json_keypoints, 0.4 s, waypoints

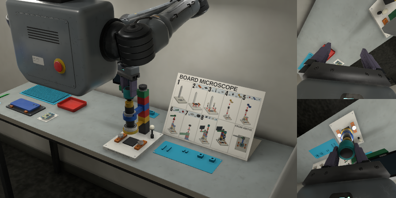R 323 4 266, 0 0 -100, 27 96 0, 48. L 454 276 237, 0 0 -100, -83 -55 0, 94. Base. Camera -789 -844 914, 74 50 -44, 55 -83 -2
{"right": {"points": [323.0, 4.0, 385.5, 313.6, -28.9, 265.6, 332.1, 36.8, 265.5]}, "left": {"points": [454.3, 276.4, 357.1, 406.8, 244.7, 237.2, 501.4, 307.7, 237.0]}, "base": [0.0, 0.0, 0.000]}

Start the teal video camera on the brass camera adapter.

{"right": {"points": [324.1, 6.4, 378.2, 316.4, -22.1, 258.3, 331.7, 34.4, 258.2]}, "left": {"points": [454.3, 276.3, 357.1, 406.9, 244.5, 237.3, 501.4, 307.6, 237.0]}, "base": [0.1, 0.0, 0.000]}
